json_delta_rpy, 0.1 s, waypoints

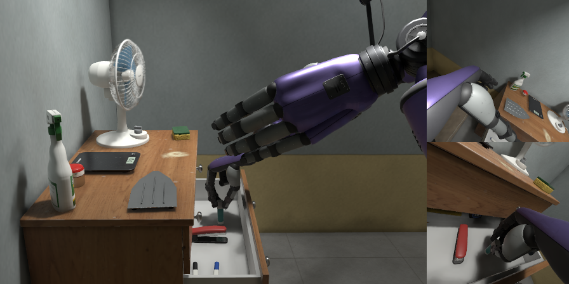R 802 -438 107, 8 4 -100, 82 -57 4, 11, tips 26 65 217, 43 101 220, 10 102 219, -17 76 97, -39 74 88. L 751 180 628, 43 -75 -50, -80 -57 17, 168, tips 26 18 216, 37 -182 218, 7 -183 219, -22 -184 213, -49 -181 180. Camera 869 1064 858, -2 -95 -32, -100 2 1

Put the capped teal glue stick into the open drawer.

{"right": {"position": {"x": 0.2, "y": 0.9, "z": -4.1}, "rotation": {"roll": 0.0, "pitch": -0.5, "yaw": -0.1}, "grip": 0.00, "thumb": {"thumb_x": 2.0, "thumb_y": 23.0, "thumb_z": -8.0}, "index": {"index_x": -4.0, "index_y": -14.0, "index_z": -5.0}, "middle": {"middle_x": 0.0, "middle_y": -12.0, "middle_z": -5.0}, "ring": {"ring_x": -0.3, "ring_y": 0.2, "ring_z": -1.1}, "little": {"little_x": 0.1, "little_y": 0.5, "little_z": -0.4}}, "left": {"position": {"x": -0.2, "y": 0.2, "z": 0.1}, "rotation": {"roll": -0.1, "pitch": -0.1, "yaw": 0.0}}}
